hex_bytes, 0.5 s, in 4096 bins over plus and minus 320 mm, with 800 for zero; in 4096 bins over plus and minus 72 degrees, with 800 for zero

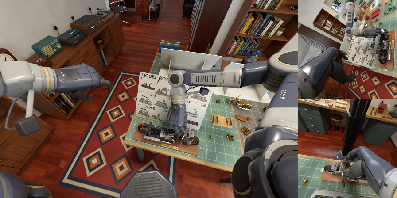R 169 515 231, 41 90 -10, -44 11 -89, 16, tips 15 31 124, 24 61 125, 6 63 125, -10 40 60, -21 39 54. L -161 294 253, 5 93 37, -86 23 -46, 38, tips 15 -11 124, 15 -83 125, 6 -44 74, -10 -40 66, -22 -39 59. Base. Head -5 52. Camera 705, 1 79 62, 100 -1 0

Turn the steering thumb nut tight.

7FC7FE7FD80A803E0FFD98068247E87FA7EC7F58037EC7F68018057F67F98097EF8008038008008008009AC800800800800800800800800800800800800800800800800800800800800
